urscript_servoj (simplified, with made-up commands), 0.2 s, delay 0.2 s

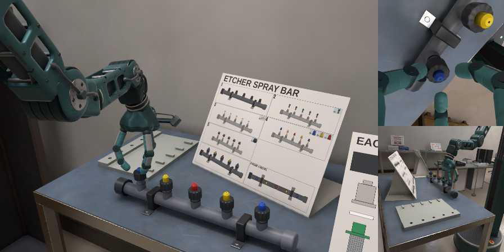R joints -45 29 62 -6 -65 -167, 414 325 111, -21 -14 -97, -81 -53 25, 41, tips 0 -29 152, 25 14 152, -25 14 152. Torso joints 834. Base. Camera 120 -509 556, 44 82 -37, 87 -49 -6
servoj([-0.7804, 0.5005, 1.0744, -0.1007, -1.1416, -2.9215])
rq_move(184)
set_thumb([0.000, -0.029, 0.152])
set_index([0.025, 0.014, 0.152])
set_middle([-0.025, 0.014, 0.152])
set_torso([0.834])
set_base([0.000, 0.000, 0.0000])

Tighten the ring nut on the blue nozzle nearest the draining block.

servoj([-0.7785, 0.5004, 1.0116, -0.0885, -1.0655, -2.9473])
set_thumb([0.000, -0.028, 0.152])
set_index([0.025, 0.015, 0.152])
set_base([0.000, 0.000, -0.0003])
